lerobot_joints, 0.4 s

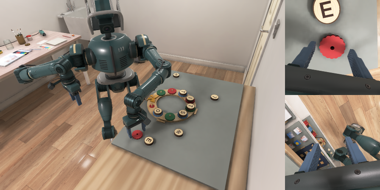R joints 99 58 -77 119 -75 105 -60, 373 -233 156, 0 0 -100, -84 -54 0, 54. L joints 90 9 -89 57 -91 90 -112, 577 51 40, 1 0 -100, 34 -94 0, 70. Torso joints 253. Base. Camera 1196 -4 760, -78 13 -62, 21 97 -7
{"right_j1.pos": 98.8, "right_j2.pos": 58.2, "right_j3.pos": -77.2, "right_j4.pos": 119.0, "right_j5.pos": -75.4, "right_j6.pos": 105.2, "right_j7.pos": -59.6, "right_grip.pos": 49, "left_j1.pos": 89.6, "left_j2.pos": 9.2, "left_j3.pos": -89.2, "left_j4.pos": 57.1, "left_j5.pos": -91.2, "left_j6.pos": 90.3, "left_j7.pos": -112.5, "left_grip.pos": 63, "t1.pos": 253.3, "forward.pos": 0.0, "left.pos": 0.0, "turn_left.pos": 0.0}

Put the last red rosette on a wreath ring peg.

{"right_j1.pos": 98.8, "right_j2.pos": 58.2, "right_j3.pos": -77.2, "right_j4.pos": 119.0, "right_j5.pos": -75.4, "right_j6.pos": 105.2, "right_j7.pos": -59.6, "right_grip.pos": 49, "left_j1.pos": 88.5, "left_j2.pos": 9.2, "left_j3.pos": -89.7, "left_j4.pos": 57.0, "left_j5.pos": -91.7, "left_j6.pos": 89.2, "left_j7.pos": -112.5, "left_grip.pos": 63, "t1.pos": 253.4, "forward.pos": 0.0, "left.pos": -0.1, "turn_left.pos": 0.0}
